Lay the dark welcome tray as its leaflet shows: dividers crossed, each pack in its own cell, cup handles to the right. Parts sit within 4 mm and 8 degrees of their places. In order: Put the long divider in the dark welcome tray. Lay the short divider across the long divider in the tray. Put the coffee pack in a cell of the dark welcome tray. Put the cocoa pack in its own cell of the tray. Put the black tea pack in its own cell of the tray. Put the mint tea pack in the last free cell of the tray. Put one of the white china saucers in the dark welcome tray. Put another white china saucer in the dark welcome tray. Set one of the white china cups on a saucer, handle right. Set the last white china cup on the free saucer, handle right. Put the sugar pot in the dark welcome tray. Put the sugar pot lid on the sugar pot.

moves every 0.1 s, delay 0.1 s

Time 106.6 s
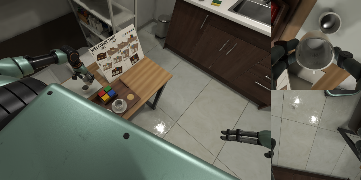C562 R603614254500600500411500546126t500425646i512574647m488574647e630547180 L418663359499600501404499529049t500533645i512467646m488466646e380571297

L544499465500524500500
L543499462499524500500
L539499460499523500500
L537499459500522499500
L531499463500519499500
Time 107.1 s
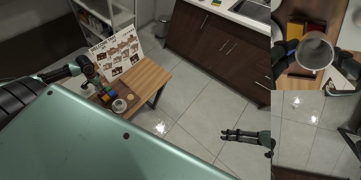C562 R603614254500600500411500546126t500425646i512574647m488574647e630547180 L441663340500600500425500566049t500533645i512467646m488466646e384589287

L522499472500514500500
L512499484500508500500
hold
hold
L499500500499500500500
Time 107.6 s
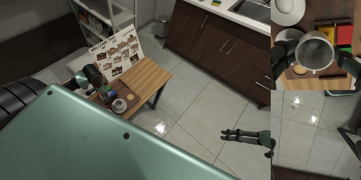C562 R603614254500600500411500546126t500425646i512574647m488574647e630547180 L451663329500600501441499581049t500533645i512467646m488466646e391601276

hold
hold
hold
hold
L499499499
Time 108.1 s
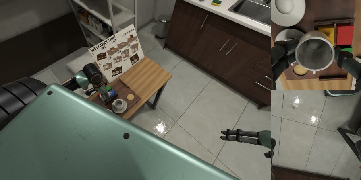C562 R603614254500600500411500546126t500425646i512574647m488574647e630547180 L451663329500600500441500581049t500533645i512467646m488466646e391601276

L498500499
hold
hold
hold
B498496503
B491486513
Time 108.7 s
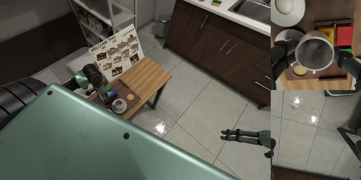C562 R603614254500600500411500546126t500425646i512574647m488574647e630547180 L451663329500600500441500581049t500533645i512467646m488466646e391601276

B483472526
B476461536
B474458539
B476462535
B483473525
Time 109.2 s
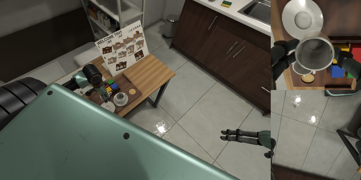C562 R603614254500600499411500546126t500425646i512574647m488574647e633547178 L451664327500600499441501581049t500533645i512467646m488466646e392601271

hold
hold
hold
hold
hold
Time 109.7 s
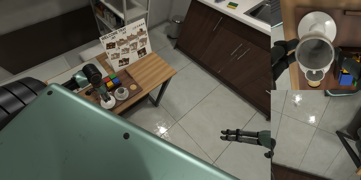C561 R602614254500600500411500546126t500425646i512574647m488574647e629547181 L450663329500600500441500581049t500533645i512467646m488466646e390601277

hold
hold
hold
hold
hold
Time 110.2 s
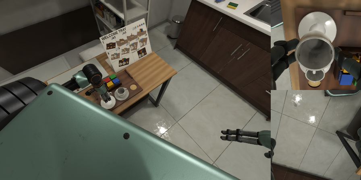C561 R603614254500600500411500546126t500425646i512574647m488574647e629547181 L450663329500600500441500581049t500533645i512467646m488466646e391601277

L499502500
L499511499
L499522499500501500500
L499530500
L499532500
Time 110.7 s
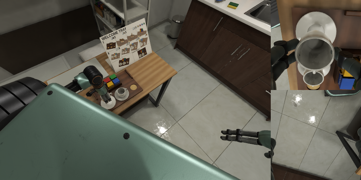C562 R603614254500600500411500546126t500425646i512574647m488574647e630547180 L451667329500600500441500581049t500533645i512467646m488466646e394605273

L499527500500501500500
L499519500
L499512500
L499509499
L499505499
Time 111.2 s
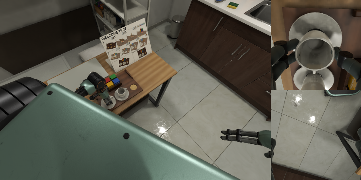C562 R603614254500600500411500546126t500425646i512574647m488574647e630547180 L450681329500600499443501582049t500533645i512467646m488466646e402612267

hold
L499500499
hold
Lt500490498i500508499m500509499
Lt500497500i500503500m500503500
Lt500501500i500499500m500499500
Lt500502500i500498500m500498500
Lt500503500i500497500m500497500
Lt500504500i500496500m500496500
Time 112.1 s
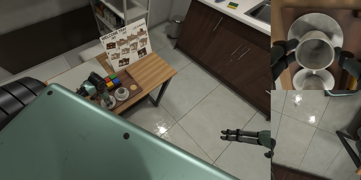C562 R603614254500600500411500546126t500425646i512574647m488574647e630547180 L450682329500600499443501582053t500535645i512466646m488465647e403612267

Lt500508500i500493500m500493500
Lt500506500m500495500
L500498499i500496500
L500487499
L498477502
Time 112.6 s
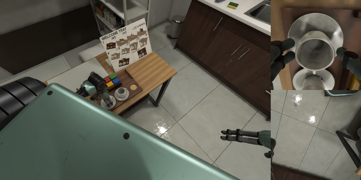C562 R603614254500600500411500546126t500425646i512574647m488574647e630547180 L450682329500600499443501582066t500542645i512459646m488459647e403612266

L491477513500501500500
L483484525
L476491536
L473497542
L471499546500501500500
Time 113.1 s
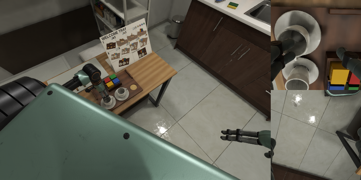C562 R603614254500600500411500546126t500425646i512574647m488574647e630547180 L443673341500600499444501583067t500542645i512459646m488459647e394604278

L472499544
L472499544501501500500
L471499544
L471499545501501500500
L472499544
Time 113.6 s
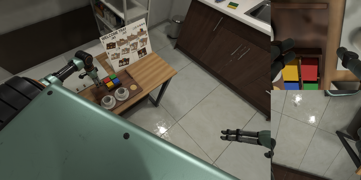C562 R603614254500600500411500546126t500425646i512574647m488574647e630547180 L428673365500600499445501583067t500542645i512459646m488459647e396600292

L472500544
L472500542501501501500
L477500535
L484500525
L491500513
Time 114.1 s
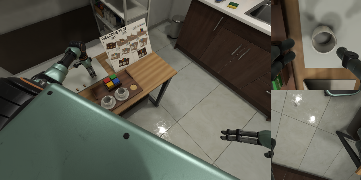C562 R603614254500600500411500546126t500425646i512574647m488574647e630547180 L415674385501600499446501584067t500542645i512459646m488459647e407600307

hold
hold
hold
hold
L500509499t500496500i500504500m500504500
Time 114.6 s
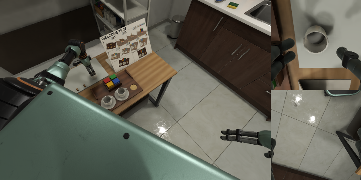C562 R603614254500600500411500546126t500425646i512574647m488574647e630547180 L414674388500600500446500584067t500542645i512459646m488459647e410600310

L501519500i500503500m500503500
L501524500t500497500i500503500m500503500
L500522500t500496500i500503500m500503500
L499517499t500491498i500507499m500507499
L500510499t500499500i500501500m500501500
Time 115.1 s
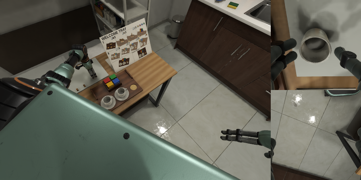C562 R603614254500600500411500546126t500425646i512574647m488574647e630547180 L414684388500600499446500584059t500538646i512462646m488462647e415602312

L499504499t500502500
hold
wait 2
Lt500496500i500504500m500504500
Lt500495500i500505500m500505500
Lm500505500
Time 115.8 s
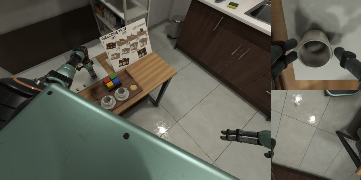C562 R603614254500600500411500546126t500425646i512574647m488574647e630547180 L414686388500600500446500584058t500538645i512463646m488463647e416603312

Lt500495500i500505500m500505500
Lt500495500i500505500m500505500
L500499499t500495500i500505500m500505500
Lt500498500i500502500m500502500
Lt500493499i500505499m500505499
Lt500488497i500509498m500509498
Lt500486496m500510497
L500498499t500486496i500511497m500511497
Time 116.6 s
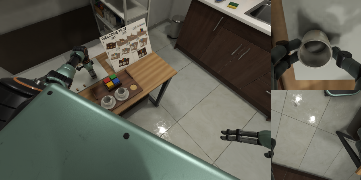C562 R603614254500600500411500546126t500425646i512574647m488574647e630547180 L414686388500600500446500584045t500532646i512469647m488469647e416603312

L500489499i500511498
L501479498m500511498
L507469497
L516463494500499499500
L531465489
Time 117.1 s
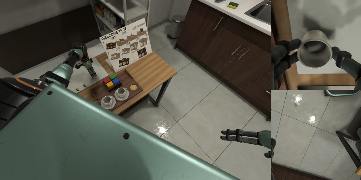C562 R603614254500600500411500546126t500425646i512574647m488574647e630547180 L415679388500600500446500584044t500530645i512470647m488470646e412602310

L544473485500499500500
L551483483
L553488483
L555493482499499499500
L556496482
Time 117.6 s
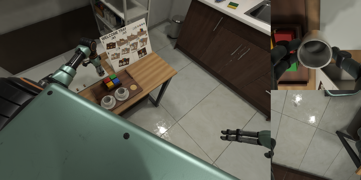C562 R603614254500600500411500546126t500425646i512574647m488574647e630547180 L434667382500600501445499583044t500530645i512470647m488470646e413606305

L556498482500499500500
L555499482500499500500
L554499482
L555501482500499500500
L555504482500499500500
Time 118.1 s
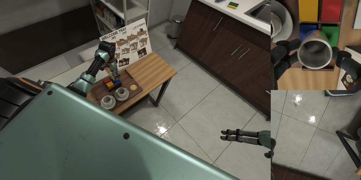C562 R603614254500600500411500546126t500425646i512574647m488574647e630546180 L465666372500600500443500582044t500530645i512470647m488470646e432617300

L554508482
L549515484500499500500
L544523486
L531528489
L517527494
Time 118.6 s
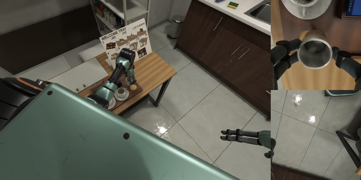C562 R603614254500600500411500546126t500425646i512574647m488574647e629546180 L492673364500600500442500581044t500530645i512470647m488470646e456622293

L505517497
L500506499
L498500499500499499500
hold
hold
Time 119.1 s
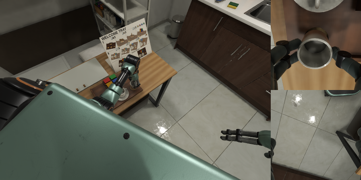C562 R603614254500600500411500546126t500425646i512574647m488574647e630547180 L497680362500600500441500581044t500530645i512470647m488470646e460622291

L499506501
L499512502499500501500
L499513502
L499509501
L499505499
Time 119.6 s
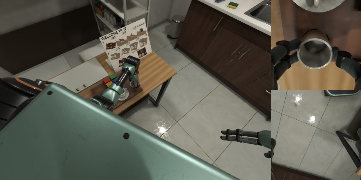C562 R603614254500600500411500546126t500425646i512574647m488574647e629547180 L496684363499600499441500581044t500530645i512470647m488470646e461622293

hold
hold
hold
L499500500500501500500t500490498i500508499m500508499
Lt500497500i500503500m500503500
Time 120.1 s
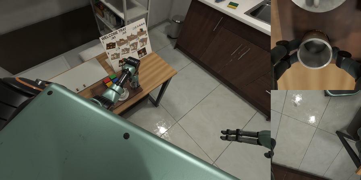C562 R603614254500600500411500546126t500425646i512574647m488574647e629547180 L496686363499600499441500581044t500530645i512470647m488470646e461622292

Lt500501500i500499500m500499500
Lt500502500i500498500m500498500
Lt500503500i500497500m500497500
Lt500504500i500496500m500496500
L499499499t500507500i500494500m500494500
L499498499
L499493499
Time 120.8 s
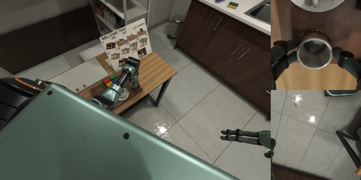C562 R603614254500600500411500546126t500425646i512574647m488574647e629547180 L496686363499600499442500581054t500536646i512465647m488465647e461622292

L499487499
L499482499
L499480500
L499486500
L499494500
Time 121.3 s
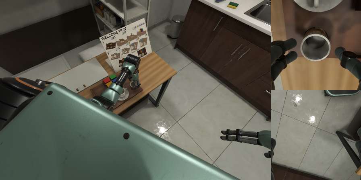C562 R603614254500600500411500546126t500425646i512574647m488574647e629547180 L496680363499600499442500581061t500540645i512462647m488462647e461622292

hold
hold
hold
L486493500500496500500t500496500i500504500m500504500
L472488502500490500500t500488500i500512500m500512500
L459488504500485499500t500488500i500512500m500512500
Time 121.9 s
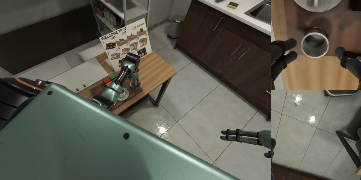C562 R603614254500600500411500546126t500425646i512574647m488574647e629547180 L495677363499600499440500580060t500539645i512462647m488462647e459622292

L451492504500482499500t500488500i500512500m500512500
L446495505500481500500t500498500i500502500m500501500
L446497505500481500500t500495499i500504499m500504499
L446498505500480500500t500497500i500504500m500504500
L447499504500480500500t500495500i500506500m500505500
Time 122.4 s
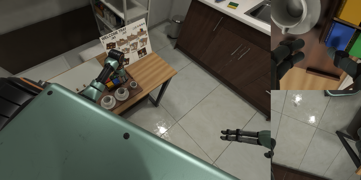C562 R603614254500600500411500546126t500425646i512574647m488574647e630547180 L471674365500600499419500558036t500527645i512474647m488474647e437621294

L447499505500480500500t500496500m500505500
L447499505500481500500t500497499i500503499m500503499
L446499504500481500500t500492498i500506498m500507498
L447499504501481500500t500498500i500502500m500502500
L448499504501481500500t500495499i500505499m500504499
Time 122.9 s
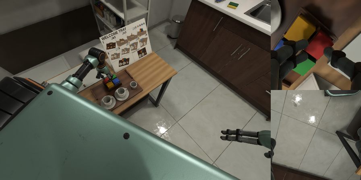C562 R603614254500600500411500546126t500425646i512574647m488574647e630547180 L446673368500600499404500530024t500521645i512480646m488480646e412611296

L447499505500480500500t500503501i500498501m500498501
L447499504500480500500
L447499504500480500500
L447500504501480500500
L448499504501481500500
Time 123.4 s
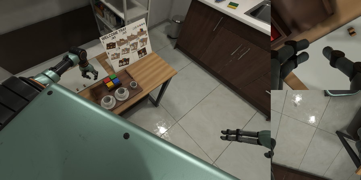C562 R603614254500600500411500546126t500425646i512574647m488574647e630547180 L417673371500600499400500491022t500520645i512481646m488481646e395596297

L447499504500481500500
L450499504500482500500
L457499504500484500500
L466499503500487501500
L481499501501492501500
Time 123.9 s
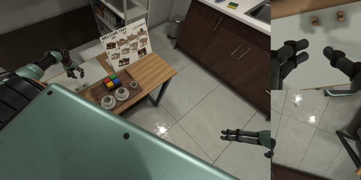C562 R603614254500600500411500546126t500425646i512574647m488574647e630547180 L391673374500600500409500459022t500520645i512481646m488481646e389587299

L493499499
hold
hold
L500499499
hold
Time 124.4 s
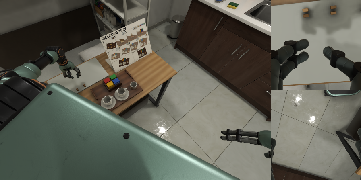C562 R603614254500600500411500546126t500425646i512574647m488574647e630546180 L386673374500600501412500453022t500520645i512481646m488481646e389586299

B496501505
B485506519
B471511536
B463514546
B466512542
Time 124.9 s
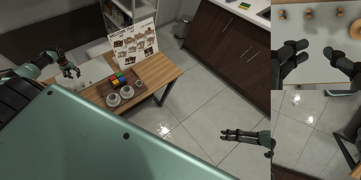C562 R602615253499600499411500546126t500425646i512574647m488574647e627546178 L384673373499600500412499453022t500520645i512481647m488481646e385586297

L497499497500500499500 B477509529
hold
hold
hold
hold
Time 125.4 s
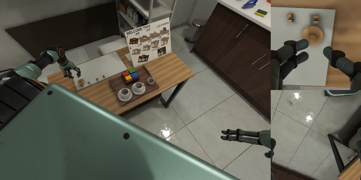C562 R604614254500600500411500546126t500425646i512574647m488574647e631547181 L387673375500600500412500453022t500520645i512481647m488481646e390587300

L496500498
hold
hold
hold
hold
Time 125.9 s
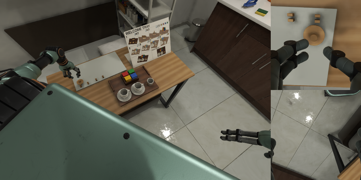C562 R603614254500600500411500546126t500425646i512574647m488574647e631547181 L386674374500600500412500453022t500520645i512481647m488481646e390587300

hold
L500513500
L498527499
L499534498
L499532499
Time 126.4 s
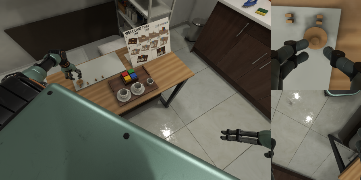C562 R603614254500600500411500546126t500425646i512574647m488574647e630546180 L386681374500600500412500453022t500520645i512481647m488481646e393591301

L500523500
L501513499
L500505499
hold
hold
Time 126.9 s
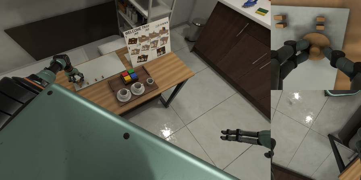C562 R603614254500600500411500546126t500425646i512574647m488574647e630546180 L386690374500600500412500453022t500520645i512481646m488481646e401598303

L500499499
Lt500497500i500504500m500504500
Lt500496500i500505500
Lm500505500
Lt500496500i500505500m500505500
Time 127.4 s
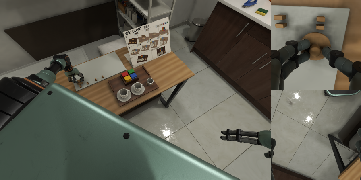C562 R603614254500600500411500546126t500425646i512574647m488574647e630546180 L386690374500600500412500453017t500518645i512484647m488484646e401598303

Lt500496500i500505500m500505500
Lt500496500i500505500m500505500
Lt500501500i500502500m500505500
Li500500499m500502500
Lt500496499i500504499m500502499
